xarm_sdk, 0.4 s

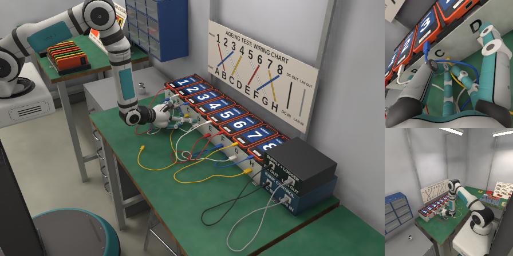R 658 -113 41, 93 3 -37, -37 3 -93, 3, tips 0 -6 143, 89 -29 145, 9 8 145, -8 8 145, -88 -28 146. Base. Camera 35 -1236 861, 43 71 -57, 85 -52 -1
arm.set_servo_cartesian([658.1, -113.1, 41.5, -111.5, 2.2, -89.0])
arm.set_gripper_position(17)
arm.move_thumb(0.0, -5.6, 142.9)
arm.move_index(88.6, -28.7, 145.1)
arm.move_middle(8.6, 8.1, 144.9)
arm.move_ring(-8.2, 7.9, 145.1)
arm.move_little(-88.5, -28.3, 145.6)
base.move(0.0, 0.0, 0.0)

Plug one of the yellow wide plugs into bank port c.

arm.set_servo_cartesian([655.0, -112.5, 42.1, -111.7, 2.3, -89.0])
arm.set_gripper_position(0)
arm.move_thumb(0.0, -6.3, 142.7)
arm.move_index(92.6, -29.7, 143.6)
arm.move_middle(4.1, 5.6, 143.1)
arm.move_ring(-4.2, 5.8, 142.8)
arm.move_little(-92.5, -30.3, 143.1)
base.move(0.3, 0.0, 0.0)
